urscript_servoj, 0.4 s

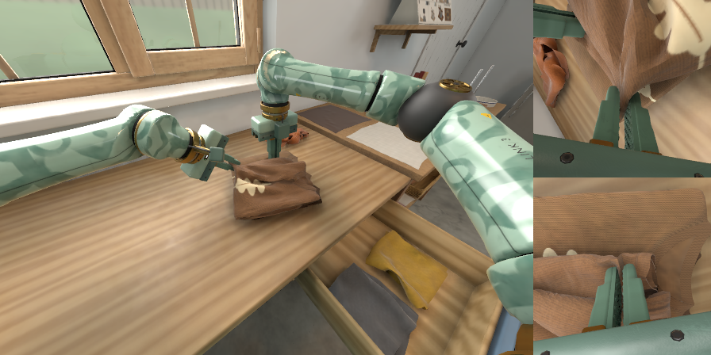R joints 125 34 -94 77 138 -117 -104, 655 -219 853, 0 -1 -100, 11 -99 1, 5. L joints 119 15 -94 84 -98 49 -101, 654 -101 859, 28 -67 -69, -27 64 -72, 7. Torso joints 102. Base. Head -23 40. Camera 266 -33 1138, 70 -30 -64, -39 -92 0
servoj([2.1777, 0.5914, -1.6458, 1.3382, 2.4171, -2.0443, -1.8219]) # right
rq_move(244) # right
servoj([2.0703, 0.2655, -1.6360, 1.4652, -1.7084, 0.8586, -1.7660]) # left
rq_move(239) # left
set_torso([0.102])
set_base([0.000, 0.000, 0.0000])
set_head([-0.3980, 0.6999])

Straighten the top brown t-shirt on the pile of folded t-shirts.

servoj([2.1737, 0.5723, -1.6453, 1.2957, 2.4186, -2.0503, -1.8289]) # right
rq_move(239) # right
servoj([2.0607, 0.2509, -1.6264, 1.4187, -1.6773, 0.8703, -1.8275]) # left
rq_move(243) # left
set_base([0.000, 0.000, 0.0003])
